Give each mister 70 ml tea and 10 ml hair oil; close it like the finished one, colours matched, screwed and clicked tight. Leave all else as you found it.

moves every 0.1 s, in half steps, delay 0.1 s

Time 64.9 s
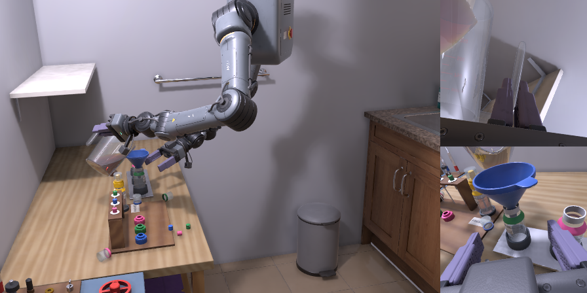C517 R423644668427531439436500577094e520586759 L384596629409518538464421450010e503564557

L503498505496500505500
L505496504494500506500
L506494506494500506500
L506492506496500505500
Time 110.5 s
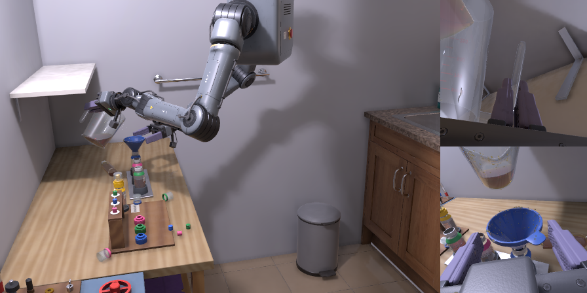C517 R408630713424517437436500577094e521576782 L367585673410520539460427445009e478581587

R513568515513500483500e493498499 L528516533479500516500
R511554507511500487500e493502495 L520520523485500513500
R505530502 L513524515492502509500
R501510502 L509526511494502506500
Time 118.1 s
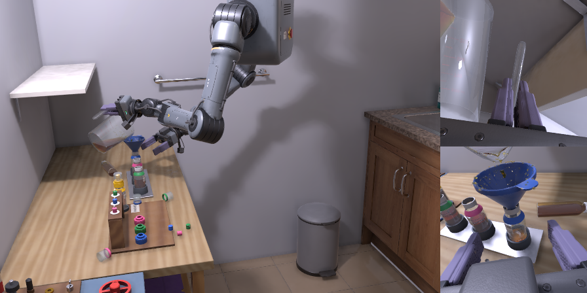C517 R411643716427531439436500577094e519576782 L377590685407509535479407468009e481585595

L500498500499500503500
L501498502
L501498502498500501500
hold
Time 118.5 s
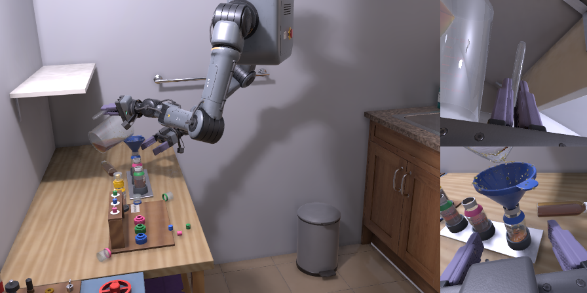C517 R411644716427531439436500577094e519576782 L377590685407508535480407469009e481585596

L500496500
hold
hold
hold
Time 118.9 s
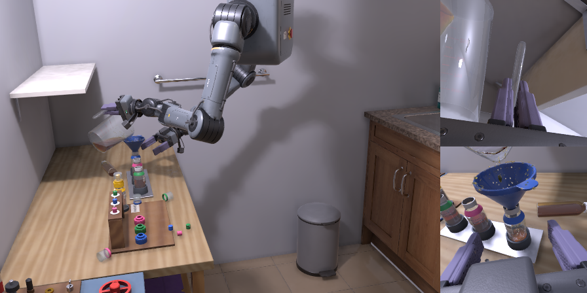C517 R411643716427531439436500577094e519576782 L377590685407508535480407469009e481585596

hold
hold
hold
hold
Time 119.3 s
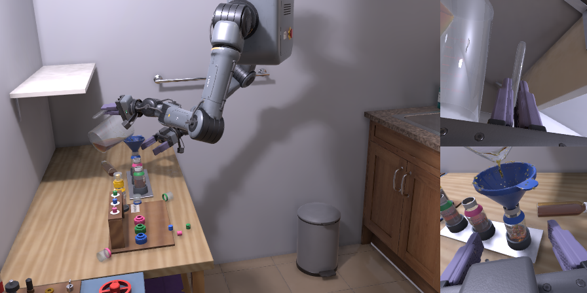C517 R411643716427531439436500577094e519576782 L377590685407508535480407469009e481585596

hold
hold
L501498502499500503500
hold
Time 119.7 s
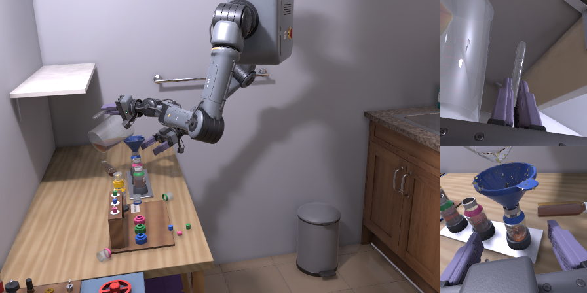C517 R411643716427531439436500577094e519576782 L377590685407508535480407470009e481585596

L501498502498500501500
hold
hold
hold
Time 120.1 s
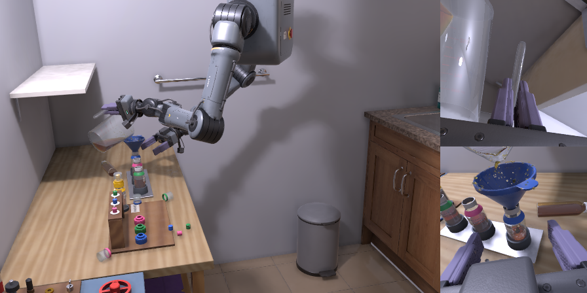C517 R411643716427531439436500577094e519576782 L377589685407508535481406471009e481585596

hold
L498498501
hold
hold
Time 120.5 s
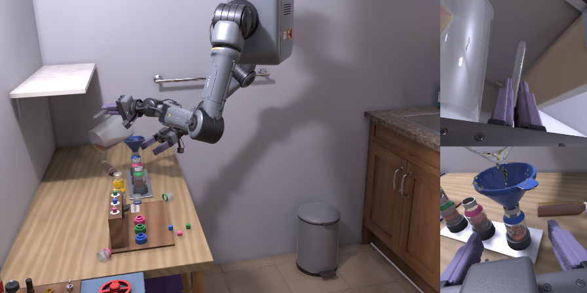C517 R411644716427531439436500577094e519576782 L377589685407508535481406471009e481585596

L500498500
L501498502498500501500
L501496502
L501496502499500503500
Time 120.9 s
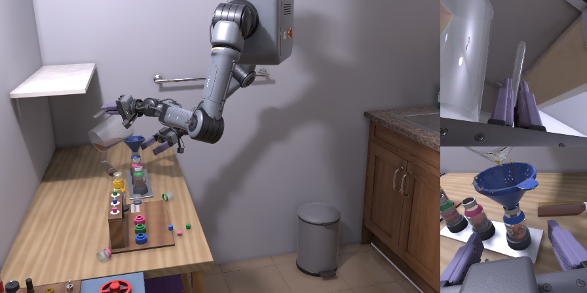C517 R411643716427531439436500577094e519576782 L377589685407508535481406471009e481585596

L501498502
hold
hold
hold
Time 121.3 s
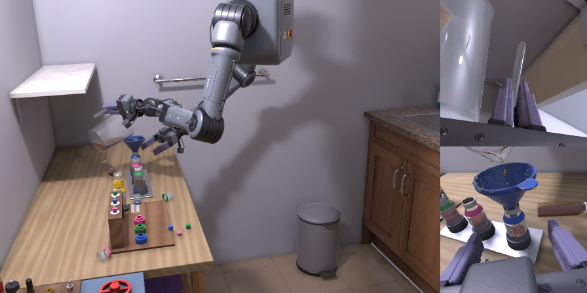C517 R411643716427531439436500577094e519576782 L378589686406507535482406471009e481585596

hold
L500498500
hold
hold
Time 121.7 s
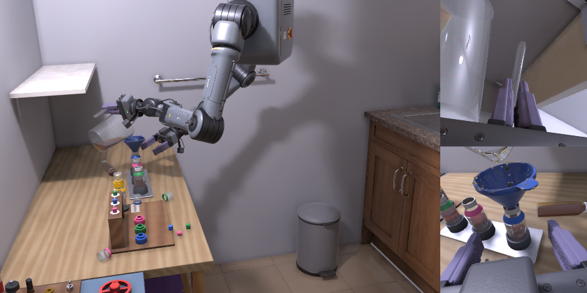C517 R411643716427531439436500577094e519576782 L378589686406507535482406471009e481585596

hold
hold
hold
L500498500
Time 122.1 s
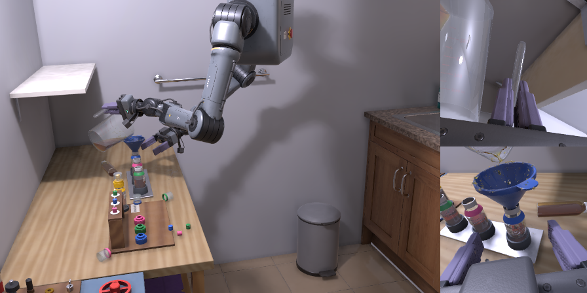C517 R411643716427531439436500577094e519576782 L378589686406507535482406471009e481585596

L501498502498500501500
hold
hold
hold
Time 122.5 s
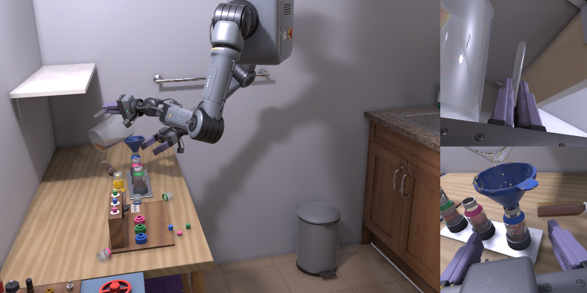C517 R411643716427531439436500577094e519576782 L378589686406507535482406472009e481586596

hold
hold
hold
hold
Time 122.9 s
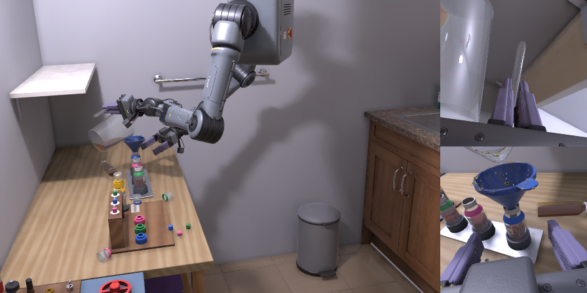C517 R411643716427531439436500577094e519576782 L378589686406507535482406472009e481586597

hold
hold
hold
hold
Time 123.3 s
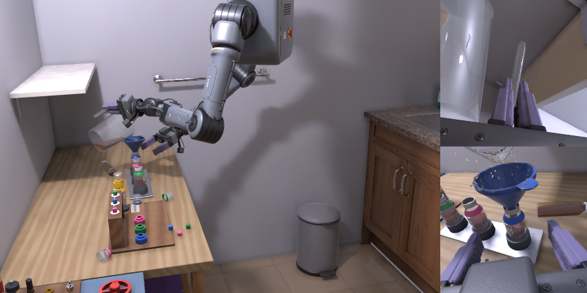C517 R411643716427531439436500577094e519576782 L378589686406507535482406472009e481586597

hold
hold
hold
hold
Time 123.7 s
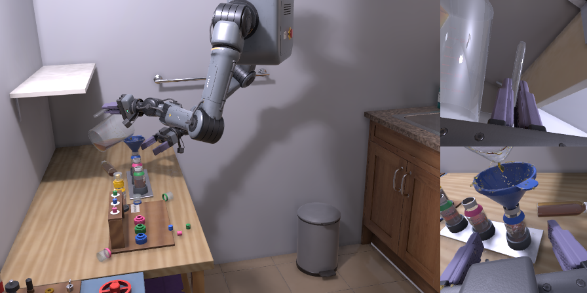C517 R411643716427531439436500577094e519576782 L378589686406507535482406472009e481586597

hold
hold
hold
hold
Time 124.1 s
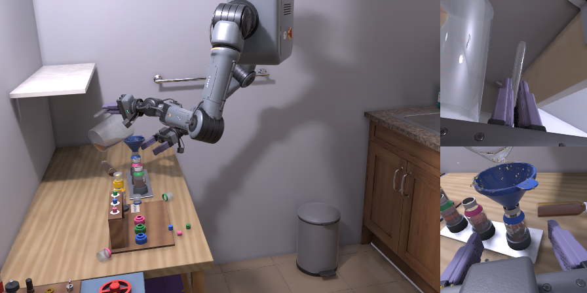C517 R411643716427531439436500577094e519576782 L378589686406507535482406472009e481586597

L500498500
hold
L500498500
hold
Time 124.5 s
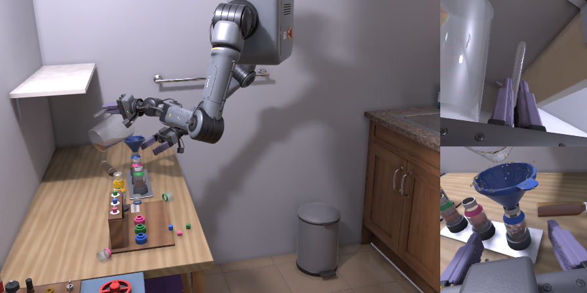C517 R411643716427531439436500577094e519576782 L378589686406507535482406472009e481586596

hold
hold
hold
hold
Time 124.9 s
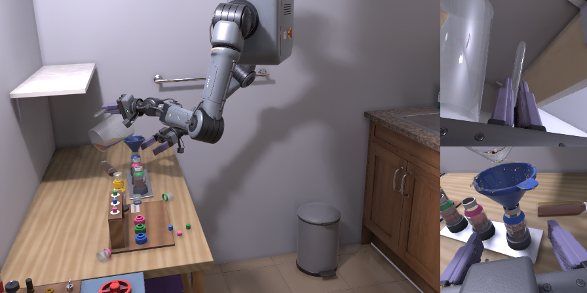C517 R411643716427531439436500577094e519576782 L378589686406507535482406472009e481586596

hold
hold
hold
hold
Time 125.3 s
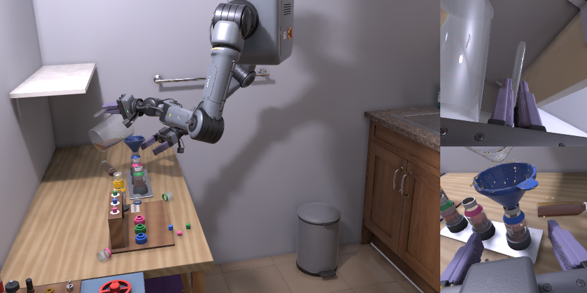C517 R411643716427531439436500577094e519576782 L378589686406507535482406472009e481586596

hold
hold
hold
L499500498
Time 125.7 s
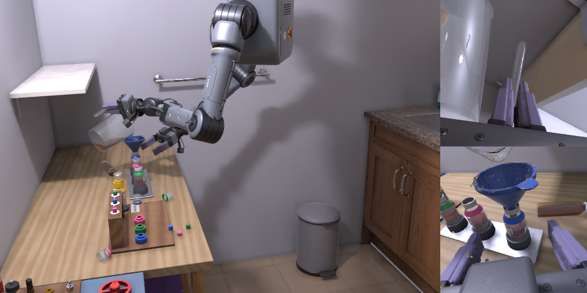C517 R411643716427531439436500577094e519576782 L378589686406507535482406472009e481586596

L495502496503500498500
L493506492507500496500
L493508492506500494500
L492508491506500494500
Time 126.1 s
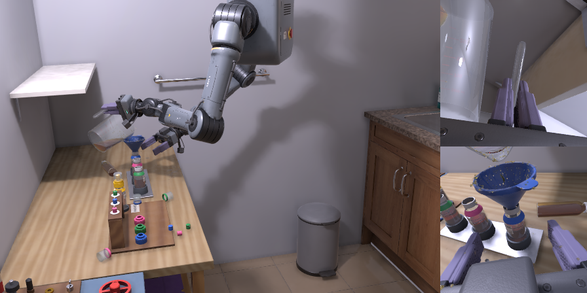C517 R411643716427531439436500577094e519576782 L377590685407508535480407469009e481585596

L492506491506500494500
L493508492506500494500
L493506492507500496500
L488498486509500492500
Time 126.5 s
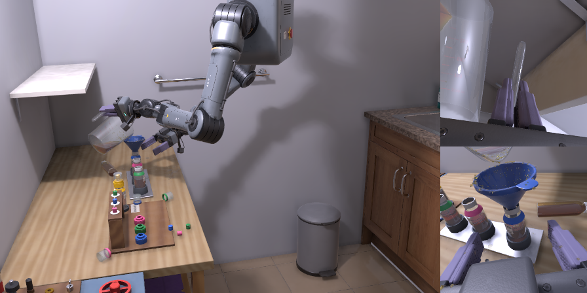C517 R411643716427531439436500577094e519576782 L376592683407511535476410465009e481585594

L481488479514500488500
L473480469519500485500
L469478462524500482500
L467478461525500479500
